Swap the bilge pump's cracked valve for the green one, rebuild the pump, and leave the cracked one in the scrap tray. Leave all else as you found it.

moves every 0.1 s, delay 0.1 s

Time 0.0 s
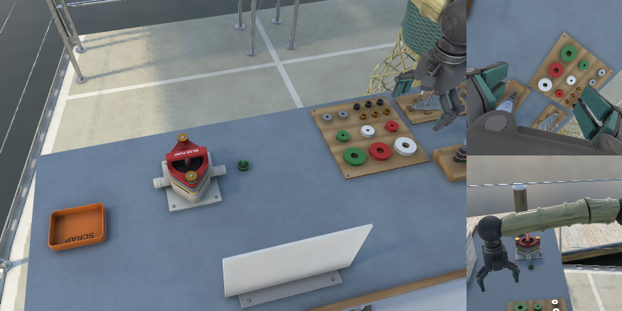C552 R609659406500600500449500586112e572596520

hold
B500500496
B500500487
B500500475
B500500463
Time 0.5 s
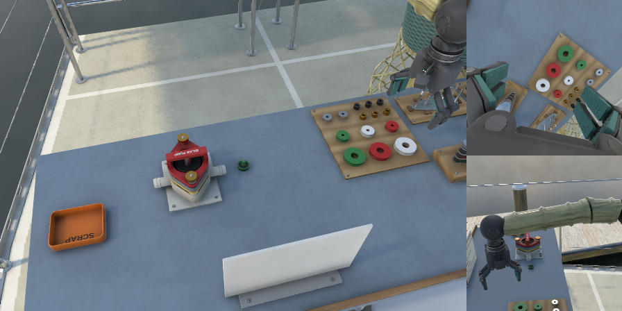C552 R603659410500600500452500588112e571596526

R498499502 B500500451
B500500442
B500500435
R500500501 B500500430
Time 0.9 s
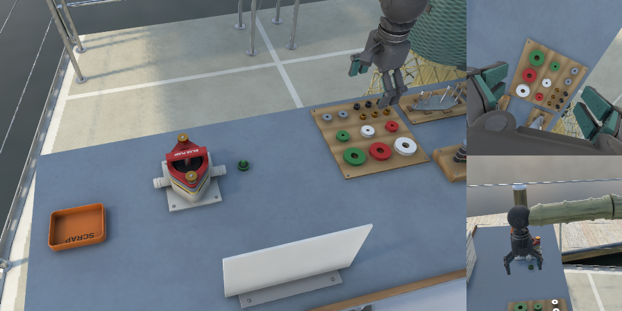C552 R578659430500600500468500595112e566596550

B500500425
B500500424
B500500426
B500500430
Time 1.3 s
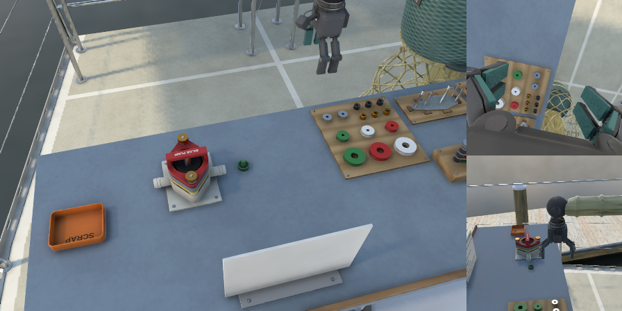C552 R551659463500600500491500600112e567596582

B500500435
B500500442
B500500452
R501500498 B500500463
